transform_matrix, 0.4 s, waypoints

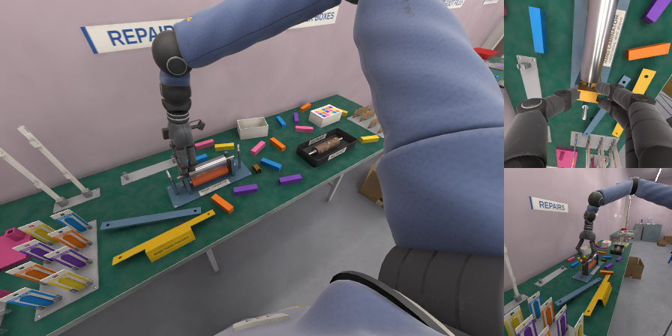R 672 21 903, 0 19 -98, -97 -25 -5, 29, tips 0 -26 176, 15 22 177, -15 29 178. Base. Camera 132 -33 1371, 66 -26 -71, -36 -93 0
matrix: 0.258 -0.966 -0.002 0.672 -0.949 -0.254 0.186 0.021 -0.180 -0.046 -0.983 0.903; gripper: 0.029; thumb: 0.000 -0.026 0.176; index: 0.015 0.022 0.177; middle: -0.015 0.029 0.178
base: 0.000 0.000 0.000

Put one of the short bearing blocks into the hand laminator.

matrix: 0.268 -0.963 -0.017 0.673 -0.941 -0.266 0.209 0.021 -0.206 -0.040 -0.978 0.895; gripper: 0.015; thumb: 0.000 -0.018 0.174; index: 0.015 0.023 0.177; middle: -0.015 0.015 0.174
